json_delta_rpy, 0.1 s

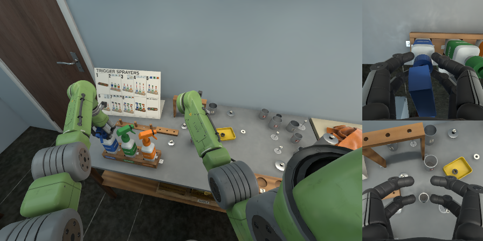R 620 -326 201, 42 -40 -82, -69 -72 0, 25, tips 18 -21 131, 18 20 131, -18 20 131, -18 -21 131. L 697 129 173, 0 0 -100, -56 -83 0, 29, tips 19 23 146, 18 -23 146, -18 -24 146, -18 23 146. Base. Head -22 48. Camera 109 -30 811, 62 -25 -74, -37 -93 0

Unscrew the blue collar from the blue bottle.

{"left": {"position": {"x": -0.1, "y": -0.4, "z": -0.2}, "rotation": {"roll": 0.0, "pitch": 0.0, "yaw": -11.0}, "grip": 0.24}}
